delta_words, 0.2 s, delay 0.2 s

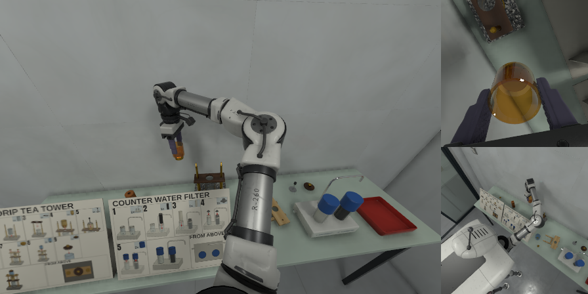R -184 357 515, 0 100 -1, -13 -1 -99, 51. Base. Camera 700, 0 57 82, 100 0 0

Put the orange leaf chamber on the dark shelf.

R right 90 down 15 away 14 ccw 1 close 10 B500500500
